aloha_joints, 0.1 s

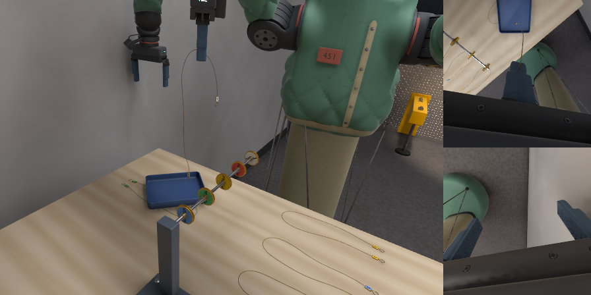R joints 143 15 106 143 -108 -33 -141, 200 -628 185, 0 0 -100, 0 -100 0, 110. L joints 103 -2 -83 105 -76 93 -139, 485 -305 356, 0 -1 -100, -92 -39 0, 0. Torso joints 654. Camera 1076 -40 473, -84 -29 -47, -36 93 7
[1.802, -0.036, -1.441, 1.824, -1.324, 1.621, -2.428, 0.00, 2.497, 0.259, 1.849, 2.500, -1.880, -0.584, -2.457, 1.00, 0.654]

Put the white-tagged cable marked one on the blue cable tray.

[1.788, -0.084, -1.467, 1.768, -1.351, 1.613, -2.443, 0.00, 2.496, 0.260, 1.850, 2.499, -1.881, -0.585, -2.456, 1.00, 0.654]
